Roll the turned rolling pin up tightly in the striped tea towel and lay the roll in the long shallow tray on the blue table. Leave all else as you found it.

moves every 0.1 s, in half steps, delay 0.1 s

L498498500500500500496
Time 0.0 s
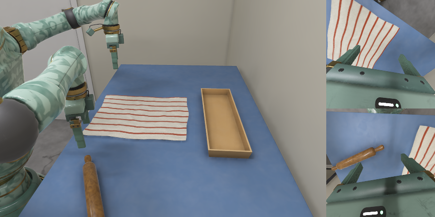C531 R436605392500600501483499599110e439548319 L444588494500600501482499598110e390548539

R502502494500506500500 L496504502500508500500
R504504484500516500495 L494510508500522500493
R508508470500528500500 L490518514500540500500
R509512460500540500496 L486524518500554500493
R511514456500546500500 L484530520500560500500
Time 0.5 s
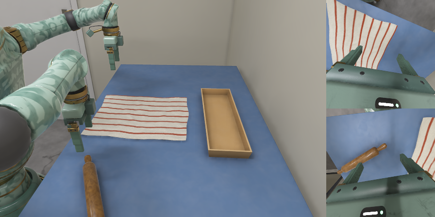C531 R437606387500600501498499600101e437549316 L442591496500600501503499600092e389550540

R513514456500546500497 L484530522500562498492
R513514456500546500500 L484530520500564500500
R513514456498546500496 L484530522500564500493
R513514454498546500500 L484530520500564500500
R513514454500546498497 L484530522500562500493
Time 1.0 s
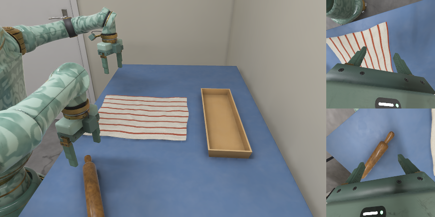C531 R442611374499600500544500590094e428554303 L438600502500600500562500579077e382561545

R515514456500546498500 L484530522500564500500
R513514456500546500496 L484530522500564498492e476534506
R513514456500546500500 L486530520500562498500e476534506
R515514456498546500497 L484530520500562500493
R515514456498546500500 L484530520500562500500
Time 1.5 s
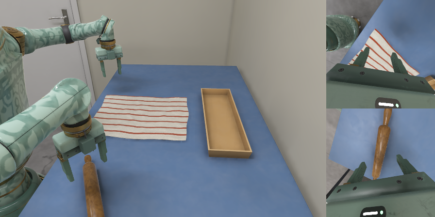C531 R445615363500600501575500567084e421557296 L435607507500600500593500537055e376567546

R513514456500546500500 L484530522500564500497
R511512462500538498500 L486526520502554500500
R508508470500528500500 L490518514502540500500
R504504484500518500500 L494510506500524500500
R502502494
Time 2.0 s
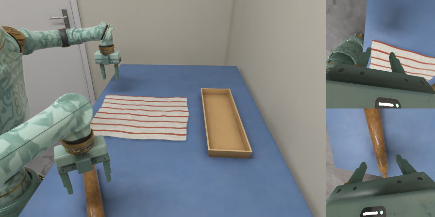C531 R448618354500600500593500538084e414559290 L431614512499600500600501491052e371572547

hold
hold
R498504500
R498528500
R498556500500502500500
R498570498500504500500
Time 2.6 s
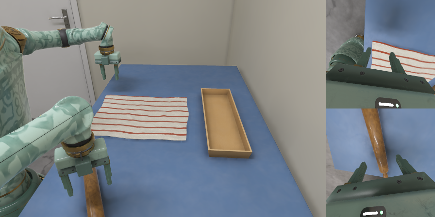C531 R448622353500600500593500536084e414561290 L431614512500600500599500489052e370573548

R498566498500504500500
R500540498
R498514500
hold
R500498500500502500460
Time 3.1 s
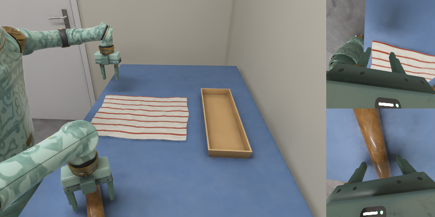C531 R448634353500600500594500534084e414564291 L431614512500600500599500489052e370573548

R500498500500502500460
R500498500500500500460
R500498500500498498460
R500498500500500498490
R498500500500500500490
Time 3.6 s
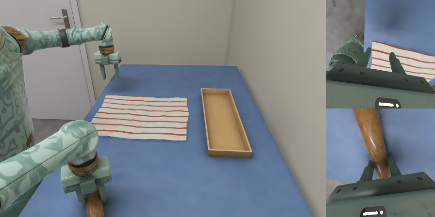C531 R448633353500600500594500533040e414564291 L431614512500600500599500489052e370573548

R498500500500500500490
hold
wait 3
R500470524498508500500
R499446550498514500500
R499450580500516500500
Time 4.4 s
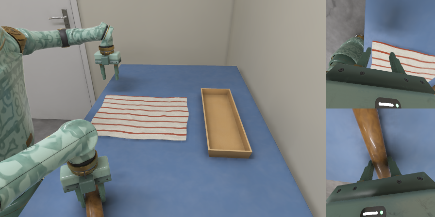C531 R448632355500600500595500531039e415564291 L431614512499600500599501489052e370573548

R500470598500512500500
R502488606500510500500
R500494610502510500500e569506589
R498498610502510500500
R498498610502510500500
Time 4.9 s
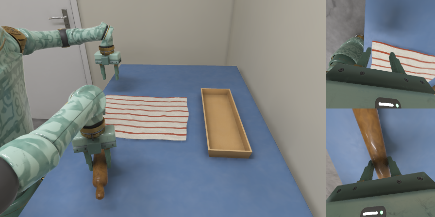C531 R448624383500600499598500519039e436564315 L431614512500600500599501489052e370572547

R500500610502510500500
R502498610502510498500
R500496610502510498500
R500496610502510498500
R502498610502508498500
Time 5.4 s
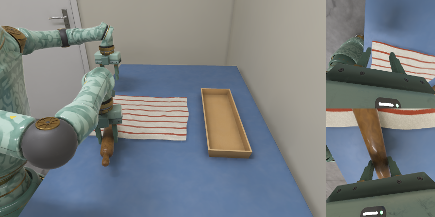C531 R448625409500600499599500510039e445566337 L431614512499600500599501489052e370572547

R502498610502508498500
R500498610502510500500
R500498610502510500500
R502498608502510498500
R502502606502510498500e474508604
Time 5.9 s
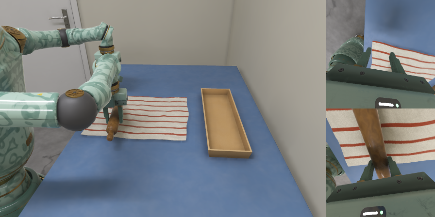C531 R448625439499600499600501501039e446567367 L431614512499600500599501489052e370572547

R501518592502512498500
R501534572502514498500
R503538544504512498500
R504534522
R504518506502502498500
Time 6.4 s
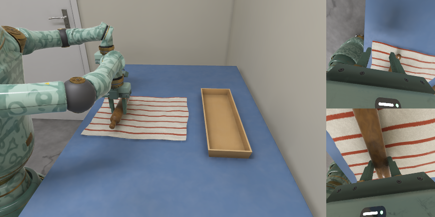C531 R448631461500600500599500489039e438572389 L431614512500600500599500489052e370572547

R500506502
hold
hold
hold
hold
R500498498500502500527
